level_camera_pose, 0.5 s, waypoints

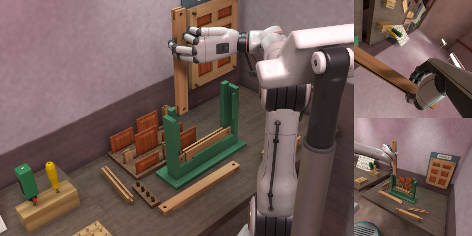R -16 565 1299, -69 3 72, -72 -2 -69, 32, tips 22 41 176, 34 94 178, 9 94 177, -14 61 79, -31 59 72. Base. Camera 1133, -3 55 83, 100 5 0
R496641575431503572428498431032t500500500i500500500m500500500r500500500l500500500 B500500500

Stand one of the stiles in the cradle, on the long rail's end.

R491683573431503572428498431017t502535488i496479493m499482493l501500500
